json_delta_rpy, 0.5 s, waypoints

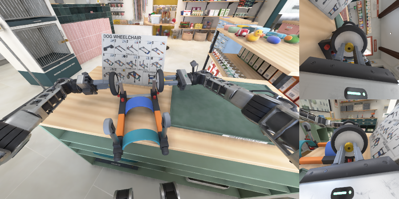R 564 -143 111, 1 100 -1, 98 -1 20, 26. L 567 142 112, 0 -100 0, -39 0 92, 27. Base. Head -7 43. Camera 122 -10 406, 72 -9 -69, -12 -99 0

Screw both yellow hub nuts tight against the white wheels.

{"right": {"position": {"x": 0.7, "y": -0.6, "z": -0.2}, "rotation": {"roll": 0.8, "pitch": 66.4, "yaw": 0.1}, "grip": 0.16}, "left": {"position": {"x": 0.0, "y": 0.1, "z": -0.1}, "rotation": {"roll": -0.4, "pitch": -66.2, "yaw": 0.2}, "grip": 0.15}}
